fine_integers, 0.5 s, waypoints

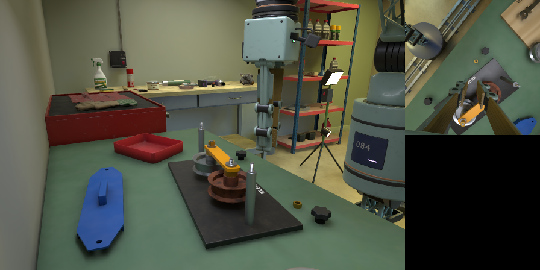R 735 129 143, 0 1 -100, 85 53 0, 28. Camera 1119 573 314, -43 -86 -28, -89 45 0
73453,12867,14290,-15236,-27429,-81,2811

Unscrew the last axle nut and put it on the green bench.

77888,4089,15597,-24647,-19442,-18,2805
